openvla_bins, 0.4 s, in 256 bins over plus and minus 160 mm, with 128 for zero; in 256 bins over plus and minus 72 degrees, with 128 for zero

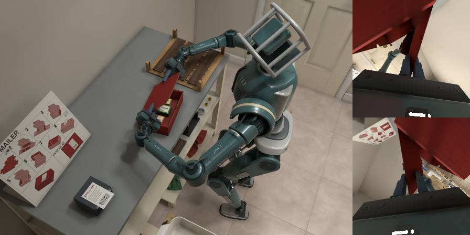R -49 -181 1690, -41 80 -44, 64 60 48, 25. L -110 -50 1582, 18 -68 71, -72 -58 -37, 9. Base. Camera 1365, 0 -61 -79

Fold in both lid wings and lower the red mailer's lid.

131 132 131 131 123 132 55 131 131 130 130 125 130 11 128 128 128
